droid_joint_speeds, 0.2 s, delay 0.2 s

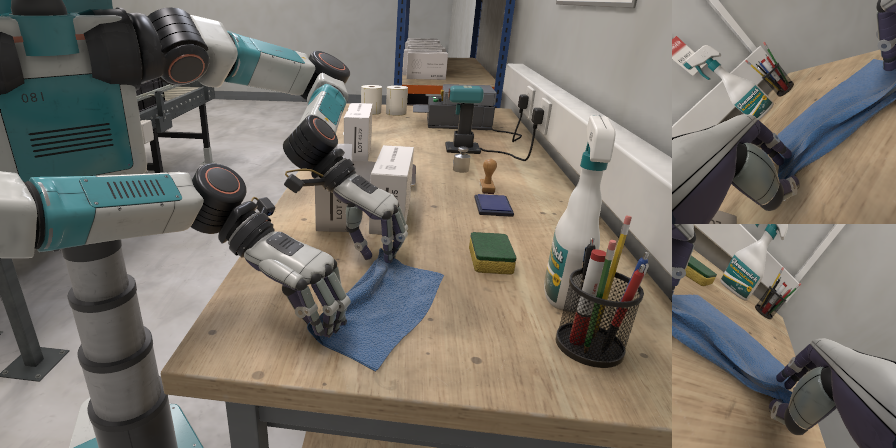R joints 78 5 -104 101 -164 70 -90, 475 198 926, 28 14 -95, 85 43 31, 25, tips 13 27 122, 21 68 123, 4 66 123, -12 65 119, -28 66 108. L joints -35 74 11 138 14 -70 83, 376 379 925, 16 7 -98, -88 -44 -18, 25, tips 14 -27 122, 21 -67 123, 4 -66 123, -13 -66 119, -27 -66 108. Torso joints 443. Camera 920 -111 1319, -73 54 -42, 59 80 0

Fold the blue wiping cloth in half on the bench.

[0.10, 0.03, -0.06, 0.16, 0.04, 0.08, 0.10, 0.55, 0.000, 0.000, 0.000, 0.000, 0.000, 0.000, 0.000, 0.000, 0.000, 0.000, 0.000, 0.000, -0.003, 0.015, 0.000, -0.14, -0.07, 0.16, 0.14, 0.00, -0.10, -0.05, 0.55, 0.000, 0.000, 0.000, 0.000, 0.000, 0.000, 0.000, 0.000, 0.000, 0.000, 0.000, 0.000, -0.004, -0.015, -0.001, -0.003]
